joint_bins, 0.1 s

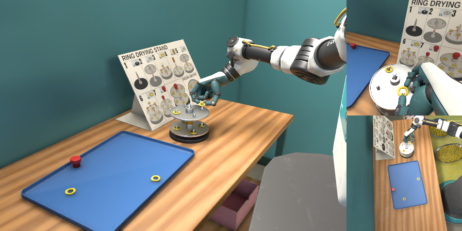R joints 22 63 51 102 -70 -23, 436 -591 105, 8 56 -83, 99 -14 0, 11, tips 18 28 106, 18 64 108, 7 44 67, -10 41 60, -22 40 55. Torso joints 356. Base. Camera 137 380 502, 36 -85 -39, -92 -39 0

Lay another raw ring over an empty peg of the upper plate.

128 128 128 128 128 128 22 128 128 128 128 128 128 128 128 128 128 128 128 128 128 128 128 128 128 128
